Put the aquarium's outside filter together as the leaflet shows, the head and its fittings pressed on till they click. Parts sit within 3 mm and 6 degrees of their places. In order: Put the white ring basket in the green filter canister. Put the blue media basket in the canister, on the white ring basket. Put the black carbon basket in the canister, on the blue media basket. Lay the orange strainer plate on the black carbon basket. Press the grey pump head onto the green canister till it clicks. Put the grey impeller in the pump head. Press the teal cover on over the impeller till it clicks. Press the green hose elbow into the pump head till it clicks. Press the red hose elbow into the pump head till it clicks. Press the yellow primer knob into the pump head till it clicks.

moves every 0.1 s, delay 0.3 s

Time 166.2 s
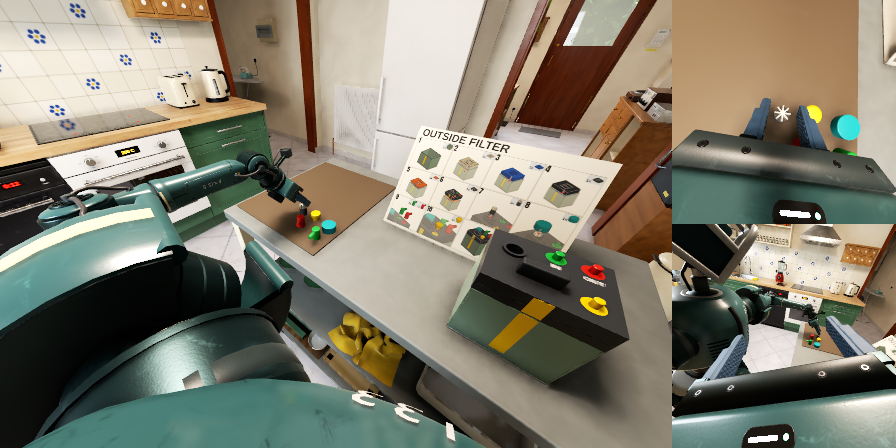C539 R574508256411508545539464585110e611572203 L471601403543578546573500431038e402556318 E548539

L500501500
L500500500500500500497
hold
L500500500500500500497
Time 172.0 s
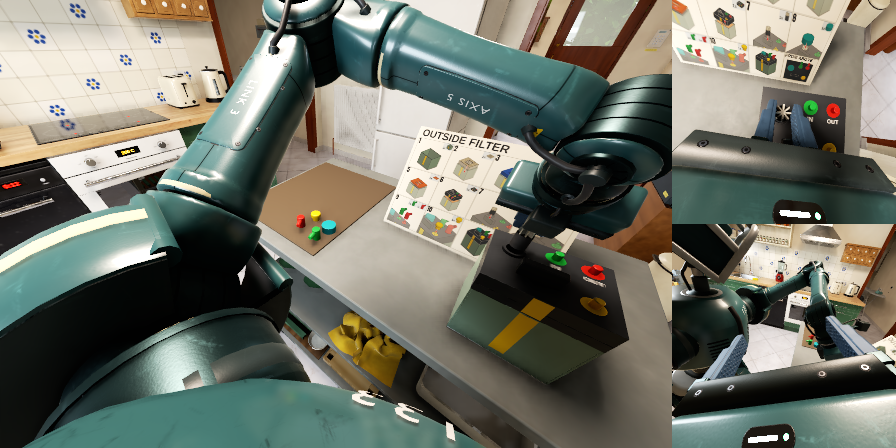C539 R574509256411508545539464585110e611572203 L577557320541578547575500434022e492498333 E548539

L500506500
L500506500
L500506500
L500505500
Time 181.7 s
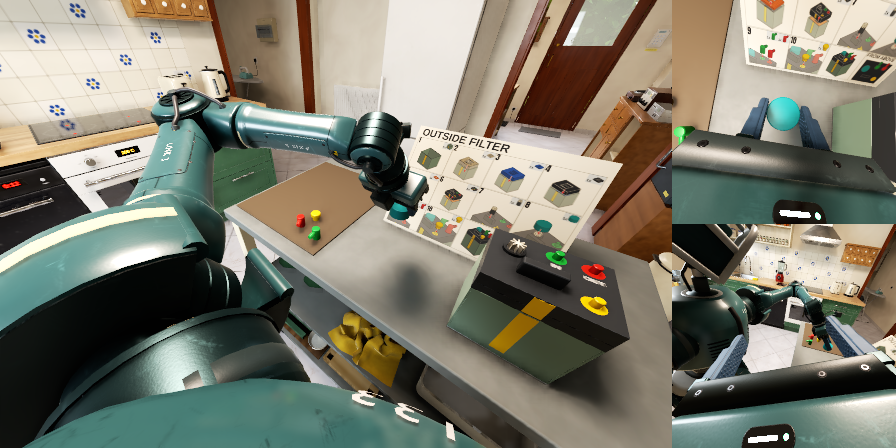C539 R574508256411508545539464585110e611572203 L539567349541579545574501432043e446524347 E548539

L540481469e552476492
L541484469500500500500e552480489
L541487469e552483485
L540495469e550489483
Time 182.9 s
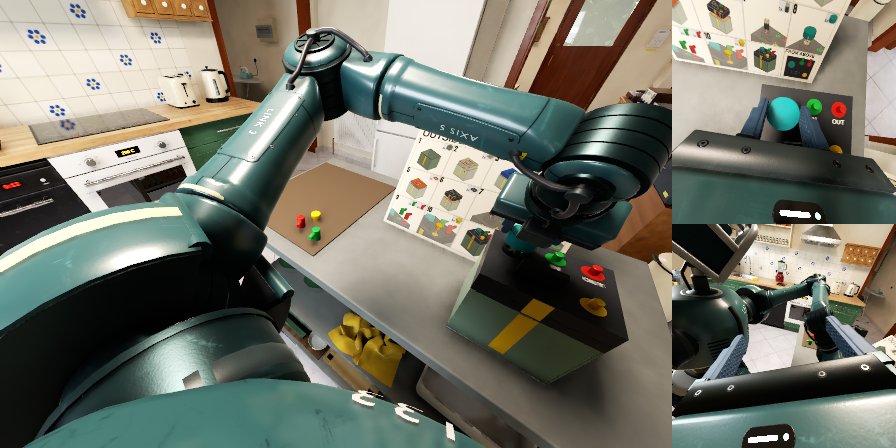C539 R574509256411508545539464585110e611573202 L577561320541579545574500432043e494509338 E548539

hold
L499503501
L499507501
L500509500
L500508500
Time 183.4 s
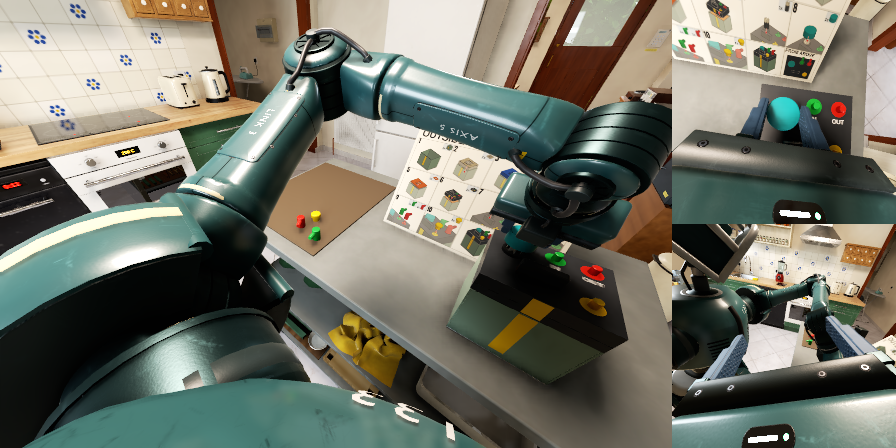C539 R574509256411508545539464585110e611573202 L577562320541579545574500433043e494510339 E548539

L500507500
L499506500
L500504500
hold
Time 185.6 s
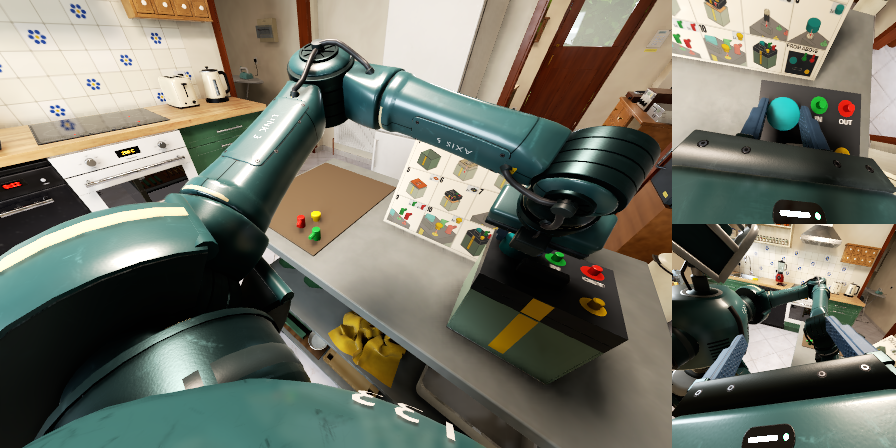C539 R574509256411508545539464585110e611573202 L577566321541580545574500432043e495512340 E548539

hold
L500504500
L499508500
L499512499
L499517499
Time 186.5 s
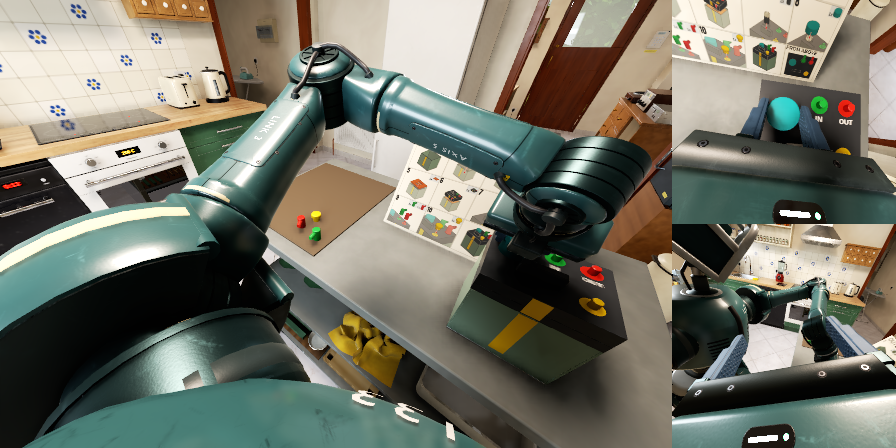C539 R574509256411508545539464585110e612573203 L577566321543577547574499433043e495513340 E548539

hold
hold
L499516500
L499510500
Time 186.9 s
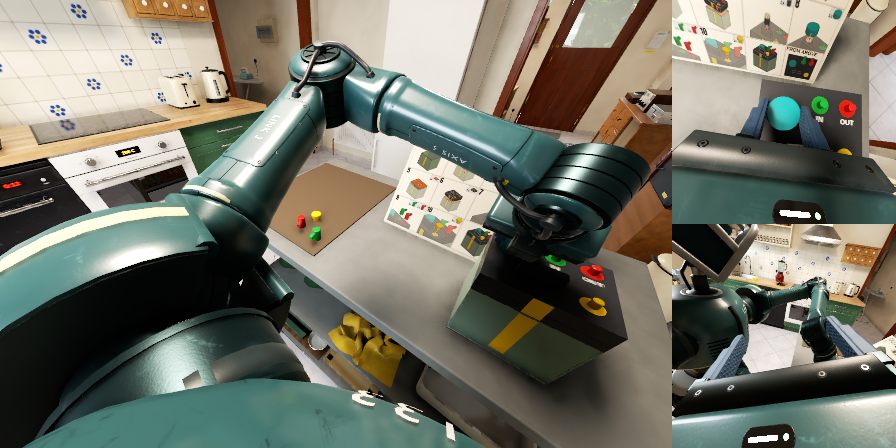C539 R574509256411508545539464584110e612573203 L577566321543576548574500433043e496512340 E548539

L499504500
L499499499
L499497499
hold
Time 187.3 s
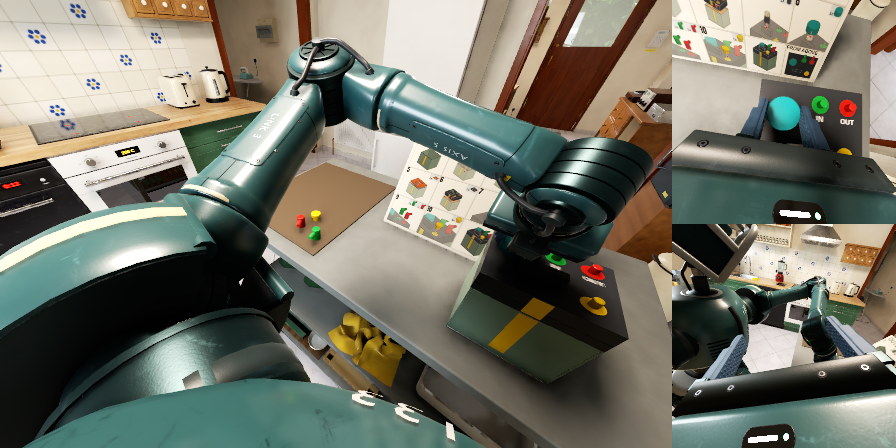C539 R574508256411508545540464585110e611572203 L577566320542578546574500433043e495511339 E548539

hold
L500498500
L500499500500500500514
hold
hold
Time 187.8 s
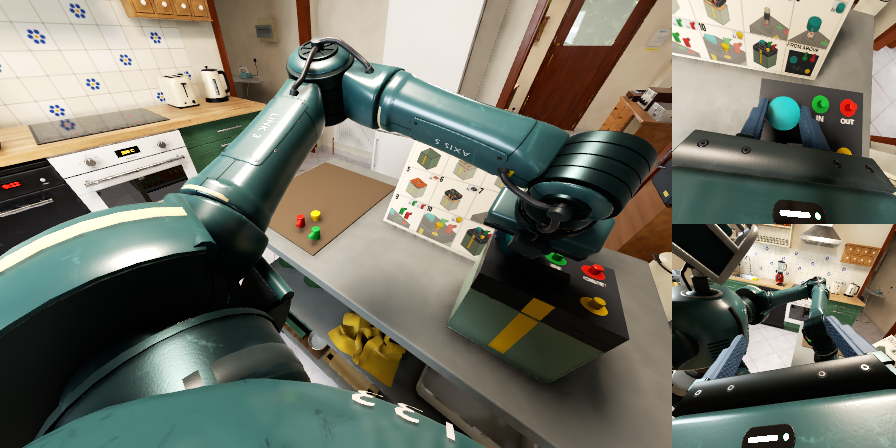C539 R574508256411507545540464585110e611572202 L577566320541579545574500433043e494511339 E548539

hold
L500500500
L500491500
L498482501
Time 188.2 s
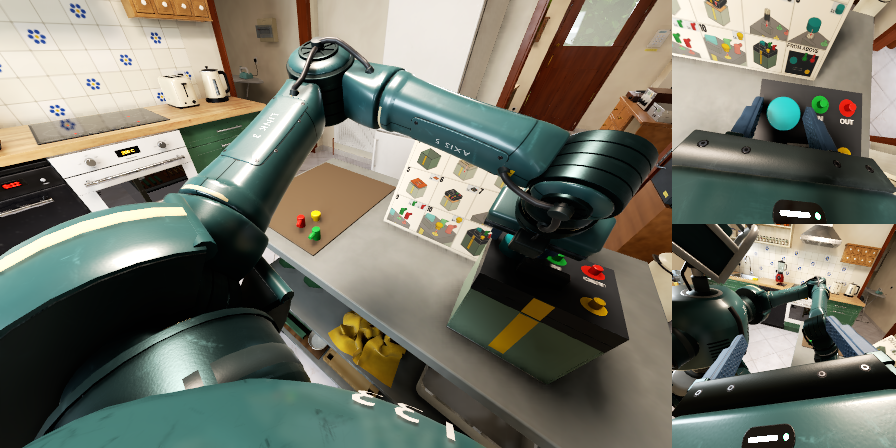C539 R574508256411508545539464585110e611572203 L577566320541579545574500433057e495511339 E548539

L488479507
L477481515499499501500
L465488522497499502500
L457497527495498504482e452504514
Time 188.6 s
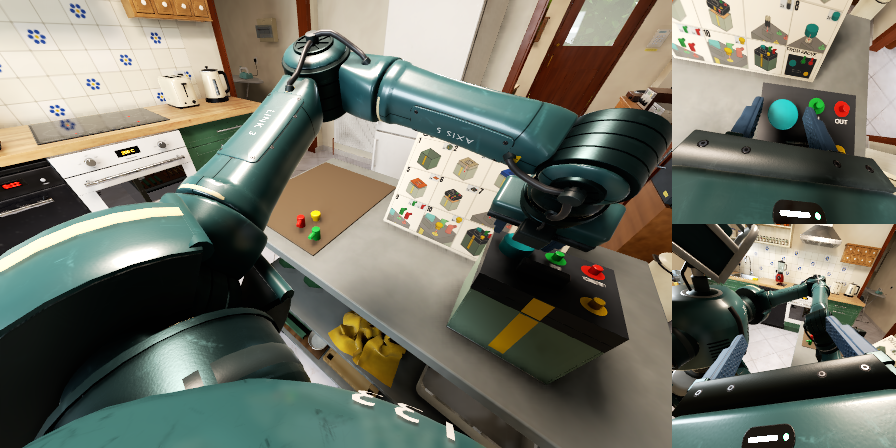C539 R574509256411507545539464585110e611572203 L575560321541579545574500433057e491509340 E548539

L453503528494497505500
L453507528492497506500
L453511527491497507500
L453513527491497507500
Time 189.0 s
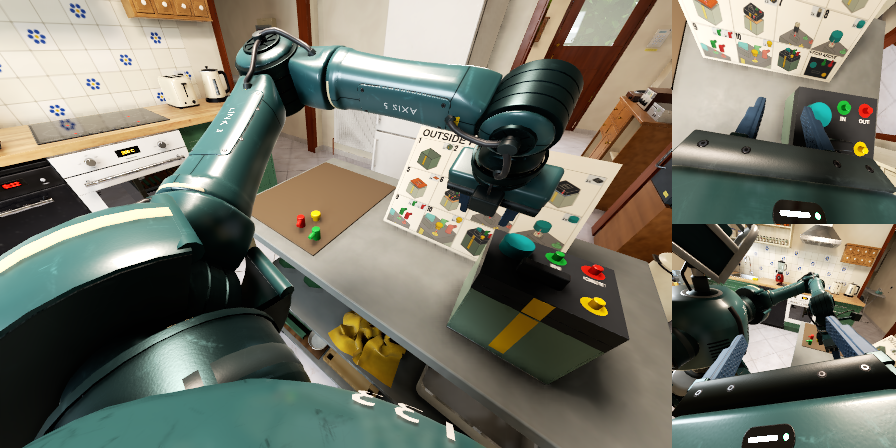C539 R574508256411507545540464585110e611572202 L560557330537583542575499434046e478510344 E548539

L454515527492496507500
L454517526492496507500e457519498
L455519526492496507500e460518495
L456519526492497507500e463518493
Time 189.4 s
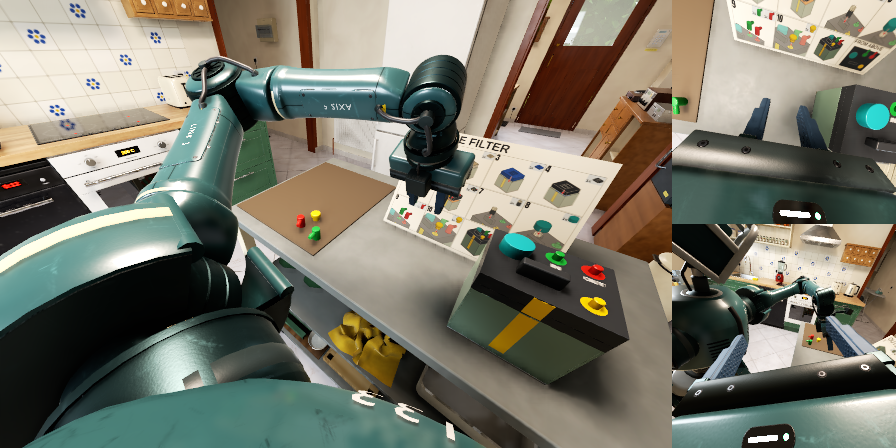C539 R574508256411507545540464585110e611572203 L537563343526592531579498438039e451520348 E548539

L456521526491497507500
L457522525491496506500
L457525524492496507500
L458526524492497507500
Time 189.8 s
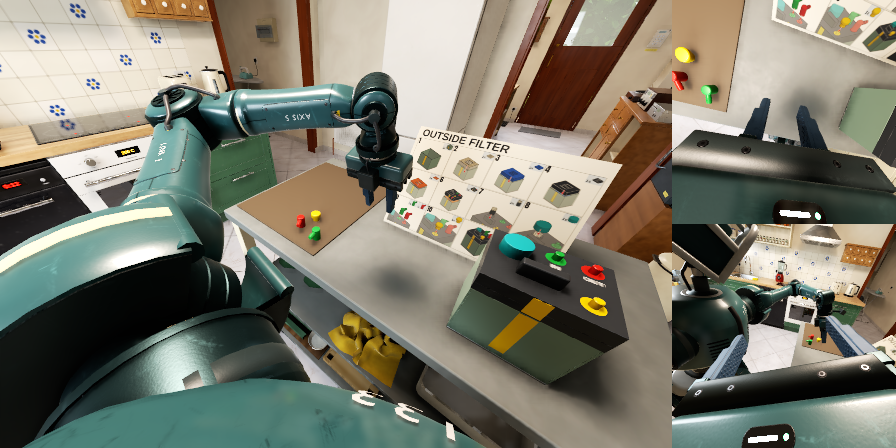C539 R574509256411508545540464585110e611572202 L520570353517596521581498442039e439526346 E548539

L459528524492497507500
L460529523493497506500
L463532522495497505500
L467533520496498503500
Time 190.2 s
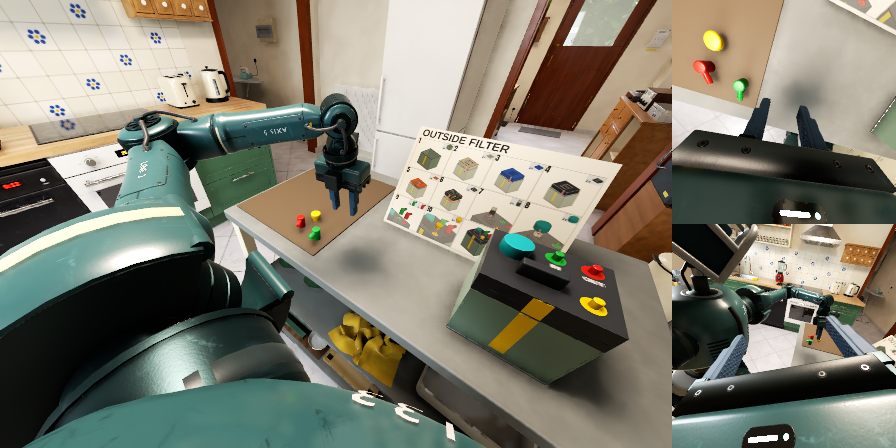C539 R574509256411508545540464585110e611572202 L501581363507599508584499446039e427534341 E548539

L476529515498499502500
L486523509499499501500
L495513504
L498504501
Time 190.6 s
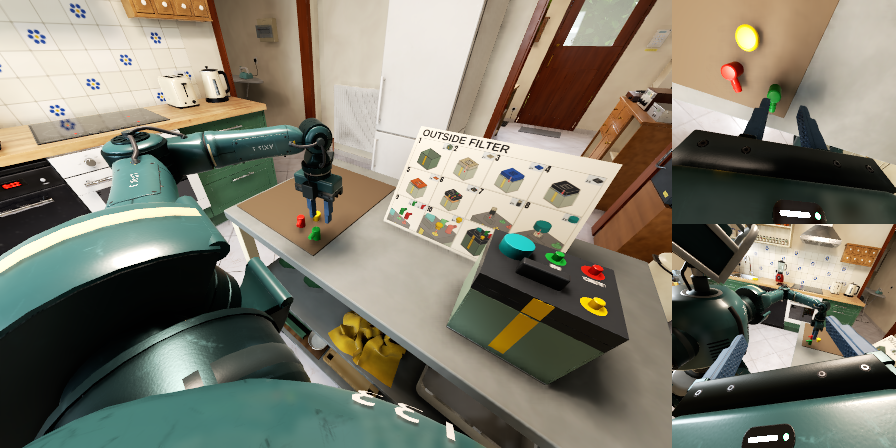C539 R574509256411508545539464585110e611572202 L485596372500600500586500449039e419540337 E548539

hold
hold
hold
hold
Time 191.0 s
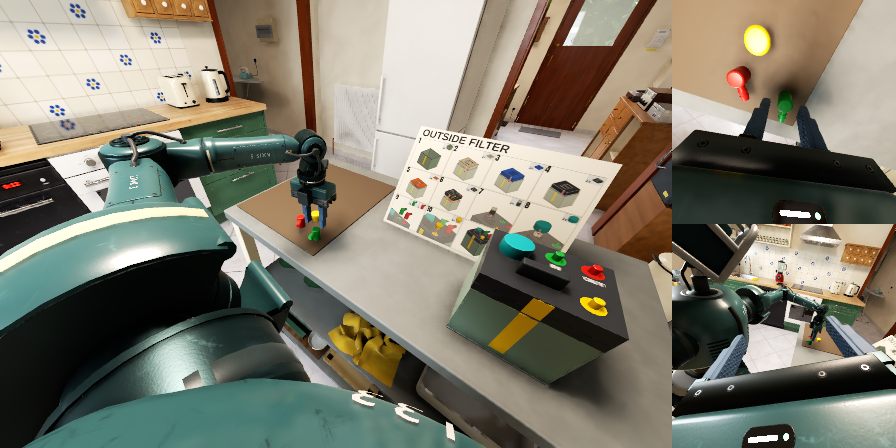C539 R574509256411508545539464585110e611572202 L483599374500600500586500450039e419540337 E548539

L501501499
L501503498
L500505497500501500500
L500506497
L500506498
L500505499
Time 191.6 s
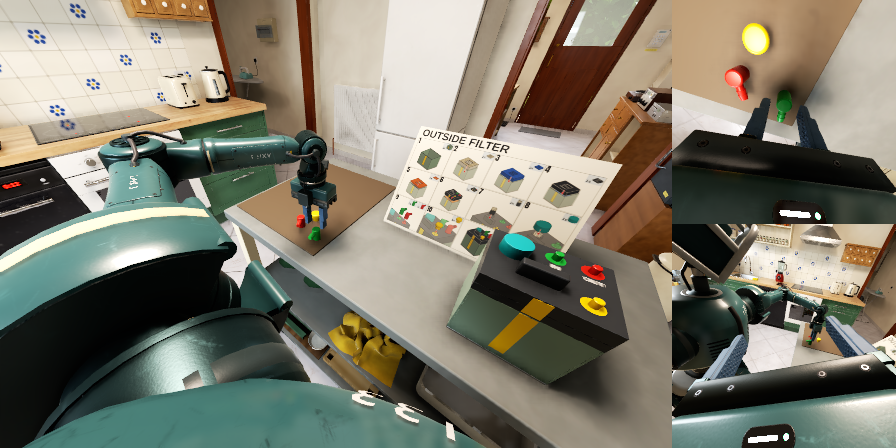C539 R574509256411508545539464585110e611572202 L484600373500600500586500449039e418540336 E548539

L500505500
L500506500
L500506500
L500506500
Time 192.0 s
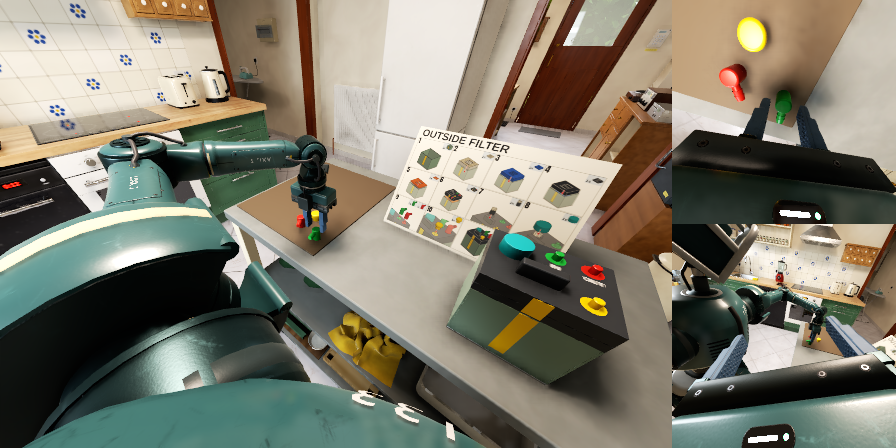C539 R574509256411508545539464585110e611572202 L484603372500600500586500449039e418541336 E548539

L500506500
L500506500
L500505500
L500505500
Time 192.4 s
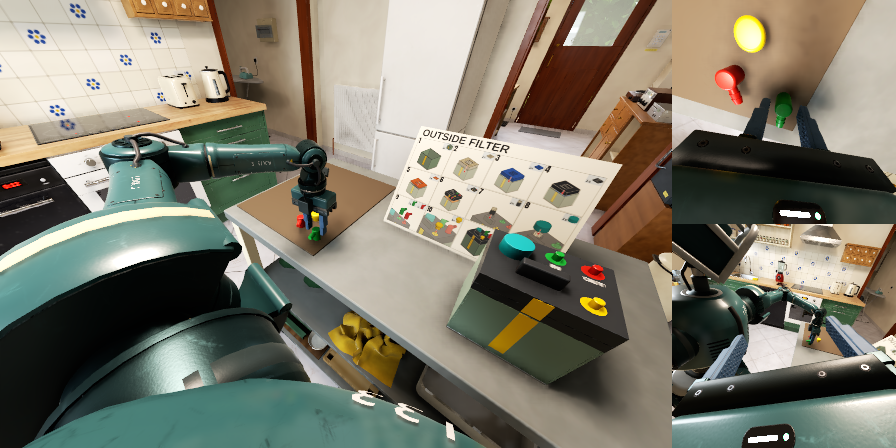C539 R574509256411508545539464585110e611572202 L484606372500600500586500449039e419541337 E548539

L500506500
L500506500
L500506500
L500506500
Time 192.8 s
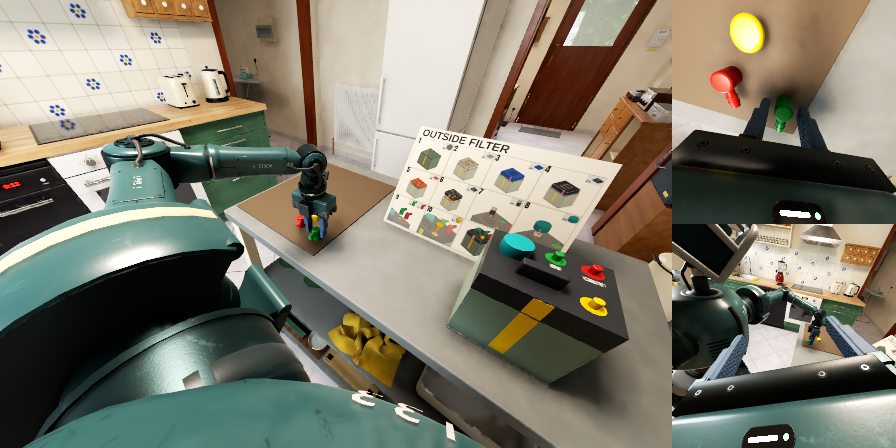C539 R574509256411508545539464585110e611572202 L484608372500600500586500449039e419541337 E548539

L500504500
hold
hold
L500500500500500500462
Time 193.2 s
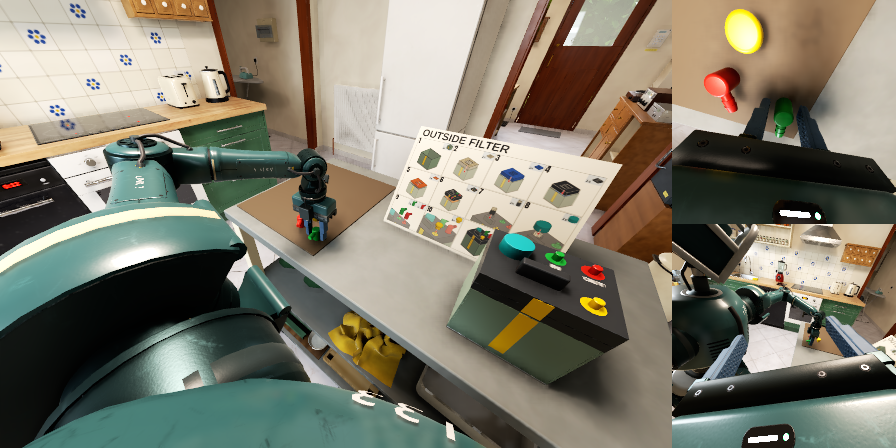C539 R574509256411508545539464585110e611572202 L484610372500600500586500449039e419541337 E548539

hold
hold
hold
hold
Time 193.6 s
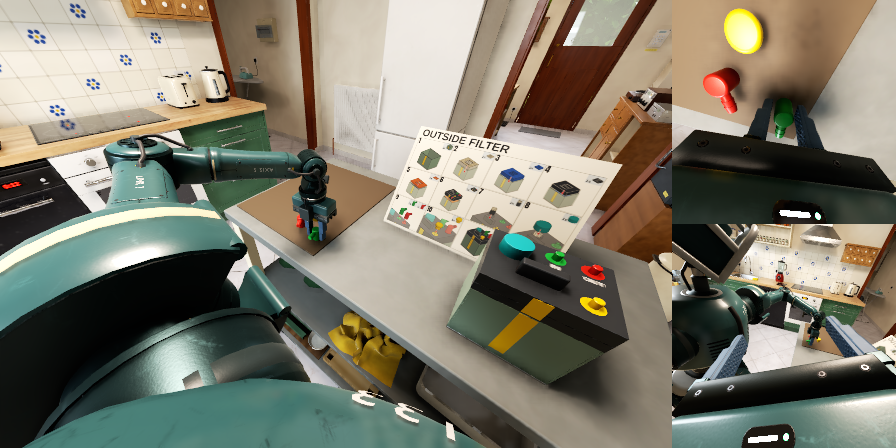C539 R574509256411508545539464585110e611572202 L484610372500600500586500449024e419541337 E548539

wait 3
L501489499
L503476498500502500500
L511466494500506500500
L519462489500510500500
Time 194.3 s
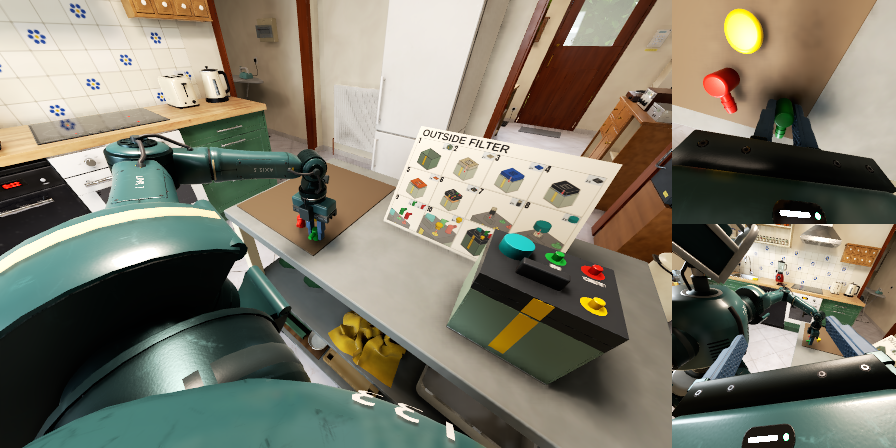C539 R574509256411508545539464585110e611572202 L484610372500600500586500449023e419541337 E548539

L524466487500514501500
L524473487500517501500e517488509
L522481488500518500500e516489509
L520484489500518500500e514489507
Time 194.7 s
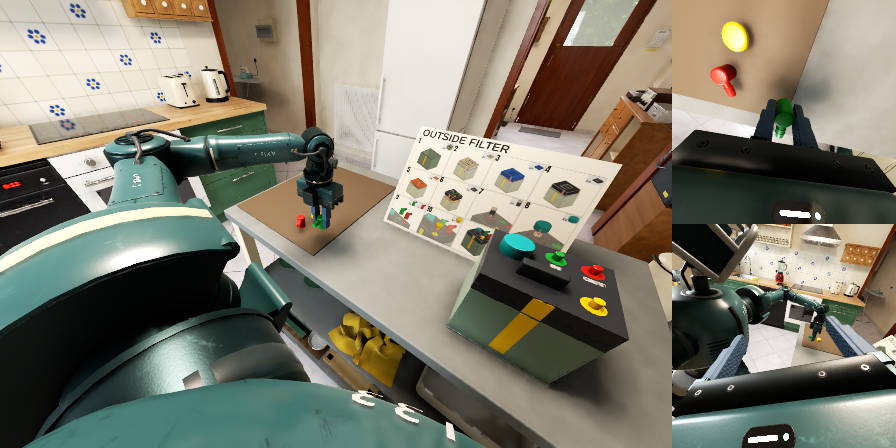C539 R574509256411508545539464585110e611572202 L489595369500600500580500440023e420540338 E548539

L518487490499519500500
L517488491500519500500
L517489490500518500500
L517489490500518500500
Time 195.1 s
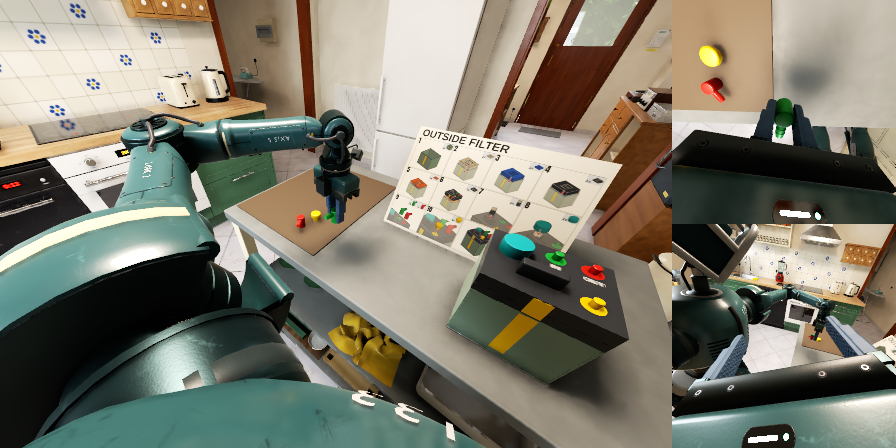C539 R574508256411508545539464585110e611572203 L500586364500600500558500419023e428534342 E548539

L517490491500519499500
L517490491499519499500
L518490491500519500500
L518490491500518500500
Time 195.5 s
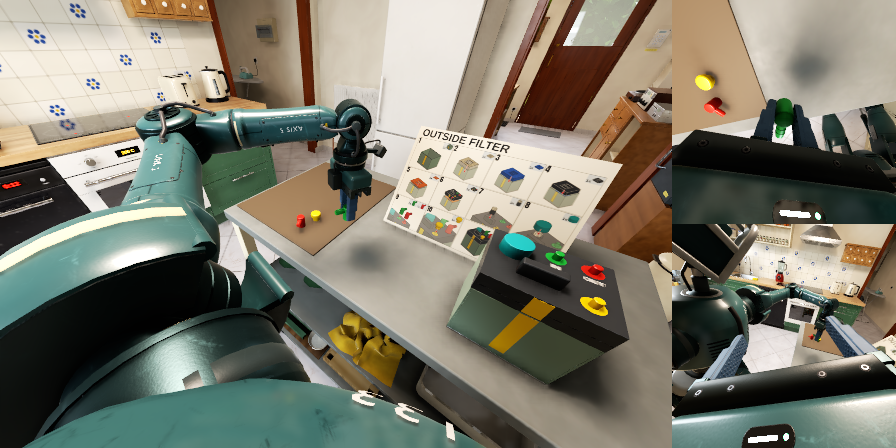C539 R574508256411508545539464585110e611572203 L507581360500600500534500406023e434531345 E548539

L517491490500518500500
L517491490500519500500
L518491490500519500500
L518490490500518500500
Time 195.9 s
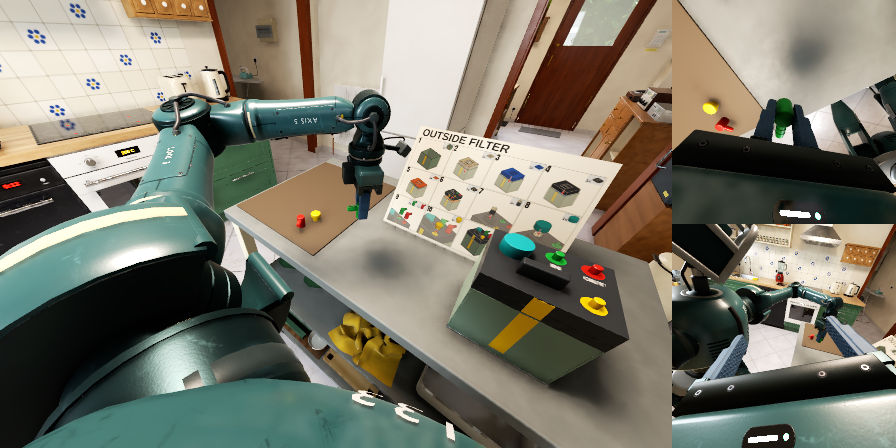C539 R574508256411508545539464585110e611572203 L514578356500600500510500400023e439529346 E548539

L518491490500518500500e517490502
L518492490500519500500
L518491491500519500500
L518492490500518500500
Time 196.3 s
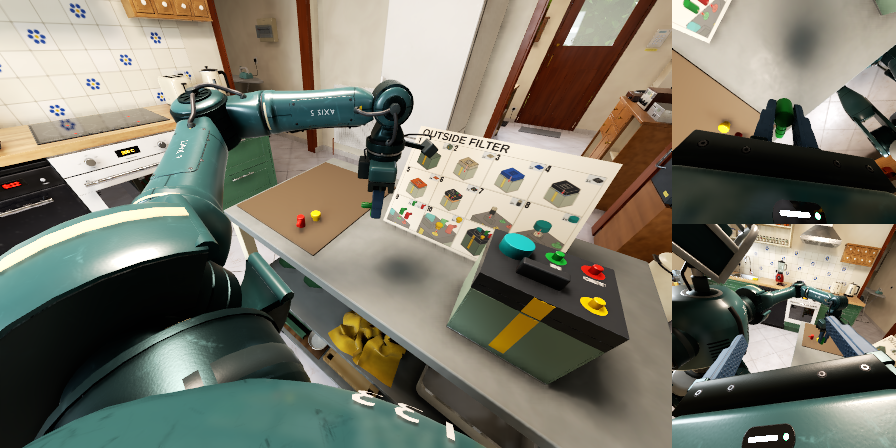C539 R574508256411508545539464585110e611572203 L523573351500600500478500402023e448525348 E548539

L518492490500518500500
L518492490500519499500
L518492490500519499500
L518492490500519500500
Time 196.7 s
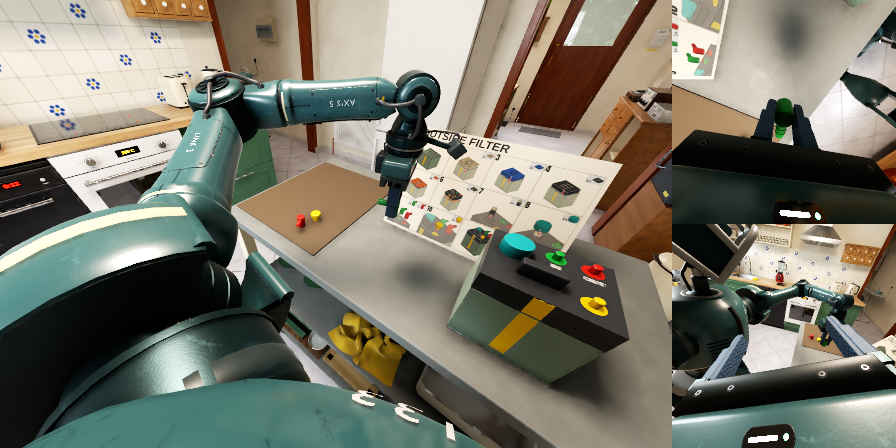C539 R574508256411508545539464585110e611572203 L531570347500600500452500412023e456522349 E548539

L518492490500518500500
L518492490500518500500
L518493490500519500500e519492497
L519493490500519500500
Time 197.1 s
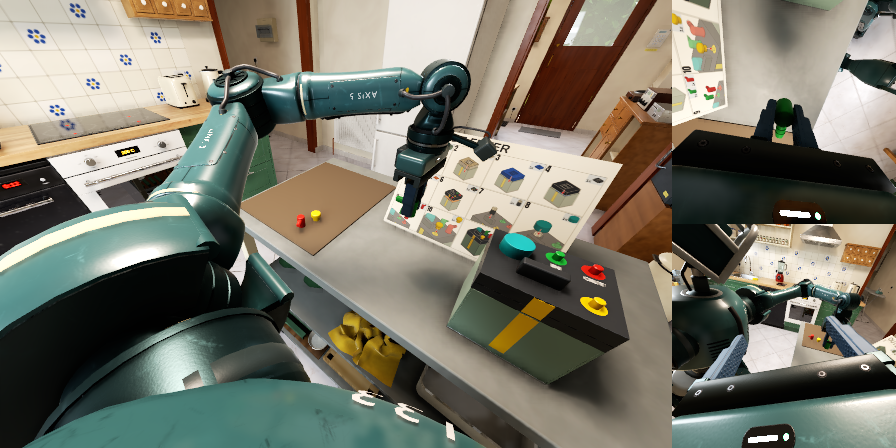C539 R574508256411508545539464585110e611572203 L538566343500600500430500429023e464520349 E548539

L519493490500518500500
L518493490500518500500
L518493490500519500500
L519493489500519500500
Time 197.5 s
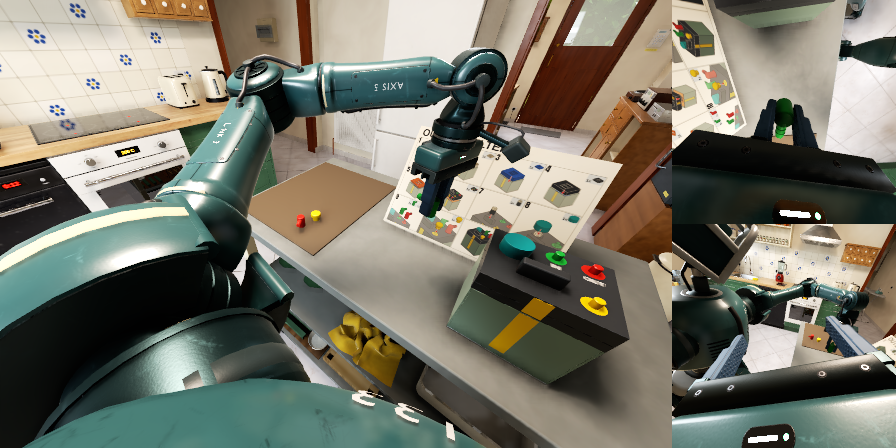C539 R574508256411508545539464585110e611572203 L546563338500600500413500451023e473517347 E548539

L519494489500518500500
L519494490500518499500
L519494490500519499500
L519495490500519500500
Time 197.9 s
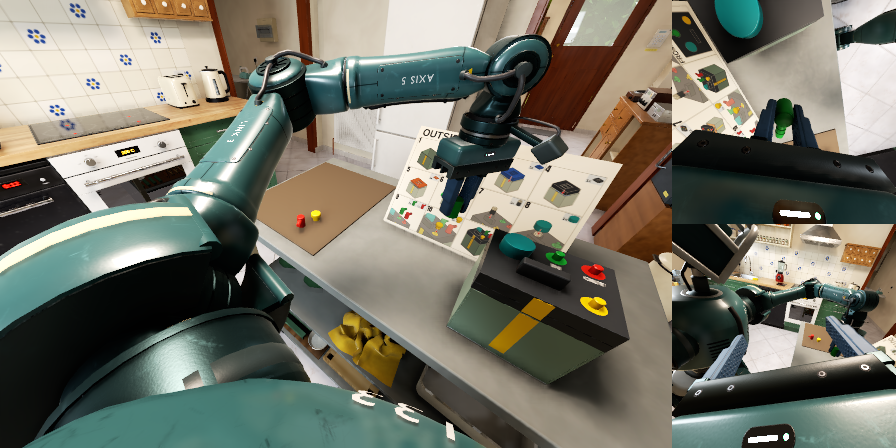C539 R574508256411508545539464585110e611572203 L555560334500600500403500477023e482516346 E548539

L519495490500518500500
L519495490500518500500
L519495490500519500500
L519495489500519500500e520496490
